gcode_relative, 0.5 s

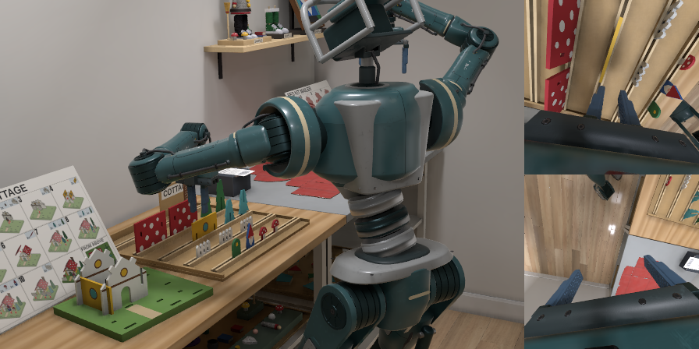R 361 -328 1257, 1 -1 -100, 58 82 0, 110. L 453 244 920, 0 0 -100, -81 -58 0, 25. Base. Camera -1243 1032 1510, 83 -49 -26, -51 -86 -3

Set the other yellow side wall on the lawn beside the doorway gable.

T2 G91 G1 X40.2 Y-30.6 Z-25.7 A0.0 B0.1 C-4.7 S25.0
